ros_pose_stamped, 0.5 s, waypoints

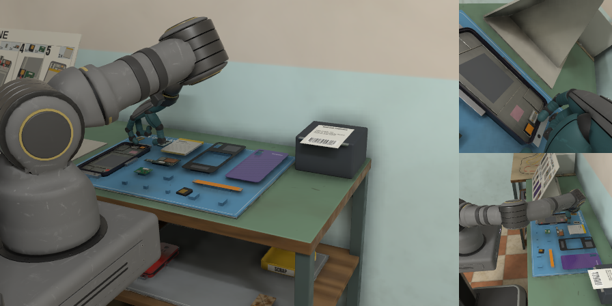R 529 176 840, -2 -8 -100, 6 99 -8, 25, tips 14 17 91, 13 73 96, 5 36 63. Base. Camera -429 -538 1278, 82 44 -36, 46 -89 -3
pose: {position: {x: 0.5294, y: 0.1756, z: 0.8398}, orientation: {x: -0.030, y: -0.999, z: 0.041, w: 0.009}}
gripper: {position: 0.0247}
thumb: {thumb_x: 0.0136, thumb_y: 0.0172, thumb_z: 0.0913}
index: {index_x: 0.0128, index_y: 0.0727, index_z: 0.0961}
middle: {middle_x: 0.0053, middle_y: 0.0362, middle_z: 0.0625}
base: {forward: 0.0000, left: 0.0000, turn_left: 0.000}

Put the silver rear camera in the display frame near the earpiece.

pose: {position: {x: 0.5573, y: 0.1686, z: 0.8499}, orientation: {x: -0.388, y: -0.920, z: 0.003, w: 0.048}}
gripper: {position: 0.0212}
thumb: {thumb_x: 0.0138, thumb_y: 0.0156, thumb_z: 0.0904}
index: {index_x: 0.0135, index_y: 0.0633, index_z: 0.0917}
middle: {middle_x: 0.0053, middle_y: 0.0363, middle_z: 0.0622}
base: {forward: 0.0001, left: -0.0001, turn_left: 0.000}
